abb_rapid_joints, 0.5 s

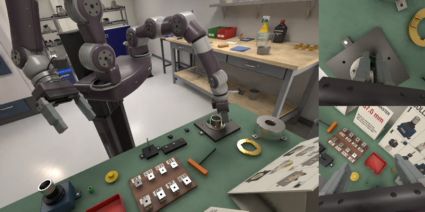R joints 113 -3 21 142 70 46 -3, 125 -432 1174, 63 -27 -73, 2 -93 36, 94. L joints -25 74 0 75 -20 19 -137, 555 -19 906, 25 0 -97, 0 -100 0, 14. Torso joints 858. Base. Camera 475 -687 1420, -31 78 -54, 95 29 -12
T_ROB_R: MoveAbsJ [112.7,-3.5,21.3,142.1,70.2,46.4,-3.3], vmax, fine, tool0;
T_ROB_R: g_MoveTo 94.0;
T_ROB_L: MoveAbsJ [-25.3,73.6,0.2,75.2,-19.9,18.7,-136.7], vmax, fine, tool0;
T_ROB_L: g_MoveTo 14.0;
Set_torso [857.9];
Set_base [0.0,0.0,0.0];

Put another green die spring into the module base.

T_ROB_R: MoveAbsJ [112.6,-3.5,21.3,142.1,70.3,46.4,-3.3], vmax, fine, tool0;
T_ROB_L: MoveAbsJ [-25.3,75.6,0.5,73.6,-20.8,17.9,-135.8], vmax, fine, tool0;
T_ROB_L: g_MoveTo 7.7;
